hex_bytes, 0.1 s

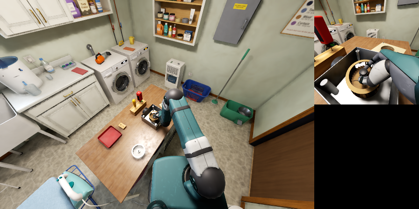R -23 881 574, -63 73 27, 47 8 88, 16, tips 16 25 124, 15 68 125, 7 43 74. Base. Camera 955, 0 78 63, 100 0 0

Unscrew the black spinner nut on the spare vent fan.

7FF7FE7F98147D17F3DF2802814800800800800800800800800800800
